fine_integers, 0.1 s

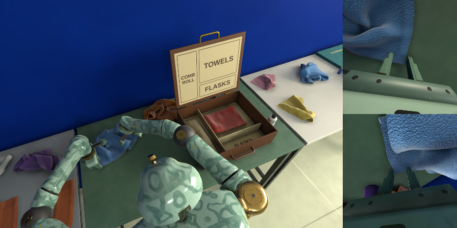R 711 29 24, 40 -15 -90, 61 78 14, 33. L 607 256 21, 9 -8 -99, -99 -6 -9, 35. Base. Camera 17 48 924, 62 -22 -75, -38 -93 -5
71075,2899,2363,9175,25378,-61,3268,60699,25582,2080,-22763,21469,-1950,3468,0,0,0

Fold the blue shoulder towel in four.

71136,2723,1848,9170,25369,-54,3268,60796,25588,1429,-22755,21478,-1951,3467,10,18,-1
